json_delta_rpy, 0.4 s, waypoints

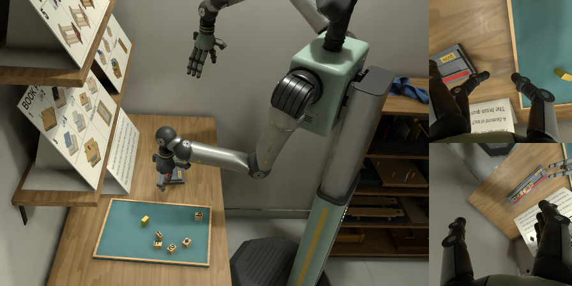R 545 1 426, 0 0 -100, 0 100 0, 126, tips 0 -75 145, 23 74 147, 0 74 147, -23 74 147. L 455 362 87, 1 -3 -100, -24 97 -3, 39, tips 0 29 145, 23 -103 129, 0 -27 147, -23 -103 129. Base. Camera -262 1307 1205, 38 -70 -61, -84 -54 9

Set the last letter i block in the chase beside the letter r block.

{"right": {"position": {"x": 0.2, "y": -0.1, "z": -0.1}}, "left": {"position": {"x": -54.5, "y": 69.4, "z": -1.9}, "rotation": {"roll": -0.3, "pitch": 0.0, "yaw": 24.3}, "thumb": {"thumb_x": 0.0, "thumb_y": 0.2, "thumb_z": 0.0}, "index": {"index_x": 0.0, "index_y": -0.3, "index_z": -0.3}, "middle": {"middle_x": 0.0, "middle_y": -0.2, "middle_z": 0.0}, "ring": {"ring_x": 0.0, "ring_y": -0.1, "ring_z": 0.3}}}
